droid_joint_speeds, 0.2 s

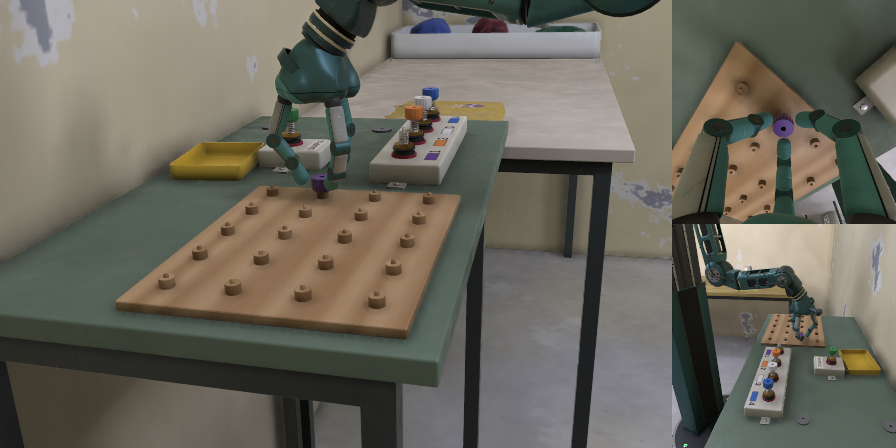R joints -8 1 96 16 -61 155, 446 79 42, 0 0 -100, -87 -50 0, 33, tips 0 -25 152, 21 12 152, -22 13 153. Torso joints 828. Base. Camera -71 785 292, 54 -77 -34, -82 -57 -4

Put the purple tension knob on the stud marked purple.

[0.00, 0.00, -0.07, 0.01, 0.06, -0.02, 0.78, 0.000, 0.000, 0.000, 0.000, 0.000, 0.000, 0.000, 0.000, 0.000, 0.000, 0.000, 0.000, 0.00]
